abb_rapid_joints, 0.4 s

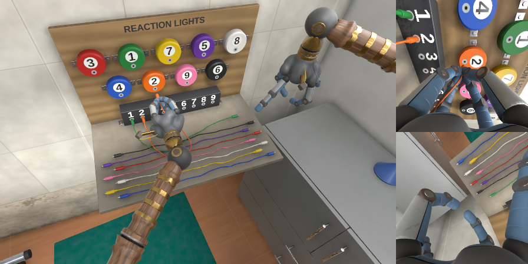R joints 59 84 -81 103 85 -101 33, 675 -373 234, 0 0 -100, 99 17 0, 20, tips 0 -19 163, 144 0 159, 0 20 163, -146 0 157. L joints 39 31 -79 96 -47 -47 -59, 882 67 151, 100 0 -1, 1 71 70, 1, tips 0 9 179, 9 0 180, 0 -12 180, -12 0 179. Torso joints 394. Base. Camera 169 184 821, 60 -24 -77, -33 -94 4
T_ROB_R: MoveAbsJ [58.8,83.6,-80.6,102.5,85.1,-101.0,32.9], vmax, fine, tool0;
T_ROB_R: g_MoveTo 19.6;
T_ROB_R: Set_thumb [0.0,-19.4,162.9];
T_ROB_R: Set_index [144.0,0.0,159.4];
T_ROB_R: Set_middle [-0.3,19.8,162.7];
T_ROB_R: Set_ring [-145.9,0.0,157.4];
T_ROB_L: MoveAbsJ [38.5,31.3,-79.3,95.9,-47.5,-46.5,-59.4], vmax, fine, tool0;
T_ROB_L: g_MoveTo 1.2;
T_ROB_L: Set_thumb [0.0,8.9,179.2];
T_ROB_L: Set_index [9.3,-0.4,179.8];
T_ROB_L: Set_middle [-0.5,-11.8,179.9];
T_ROB_L: Set_ring [-11.8,-0.4,179.5];
Set_torso [394.2];
Set_base [0.0,0.0,0.0];

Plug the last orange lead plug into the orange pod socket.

T_ROB_R: g_MoveTo 19.8;
T_ROB_R: Set_thumb [0.0,-18.9,162.2];
T_ROB_R: Set_index [146.1,0.0,157.4];
T_ROB_R: Set_middle [-0.3,19.1,162.9];
T_ROB_R: Set_ring [-145.2,0.0,158.2];
T_ROB_L: MoveAbsJ [35.9,32.9,-77.4,92.8,-48.4,-45.7,-57.3], vmax, fine, tool0;
T_ROB_L: g_MoveTo 0.0;
T_ROB_L: Set_thumb [0.0,1.4,175.2];
T_ROB_L: Set_index [-2.7,-0.4,173.3];
T_ROB_L: Set_middle [-0.5,0.2,173.4];
T_ROB_L: Set_ring [-0.8,-0.4,173.5];
Set_base [-0.2,0.1,0.0];
